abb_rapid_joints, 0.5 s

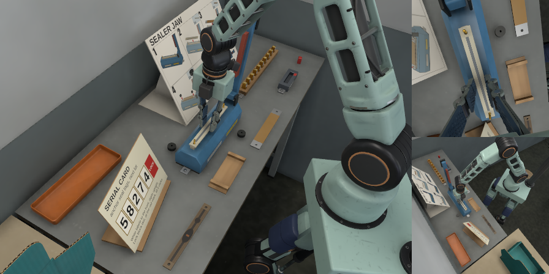R joints 38 32 -8 115 7 34 65, 344 -307 96, 0 0 -100, -91 42 0, 21. Torso joints 385. Base. Camera 359 462 841, -1 -69 -72, -99 -7 8
MoveAbsJ [37.6,31.7,-7.9,115.0,7.1,33.6,64.6], vmax, fine, tool0;
g_MoveTo 20.7;
Set_torso [385.3];
Set_base [0.0,0.0,0.0];

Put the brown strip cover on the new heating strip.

MoveAbsJ [37.6,31.6,-8.0,115.0,7.1,33.7,64.6], vmax, fine, tool0;
g_MoveTo 34.0;
Set_base [-0.1,0.3,0.0];
